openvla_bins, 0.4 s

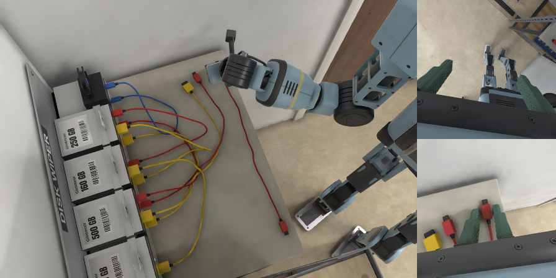R 34 -208 1158, -19 -23 96, 95 -30 12, 24. L 473 299 576, 0 35 94, -66 -71 27, 110. Camera 1030, 0 -36 -93

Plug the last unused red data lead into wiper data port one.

128 129 131 128 128 128 55 128 128 128 128 128 128 255
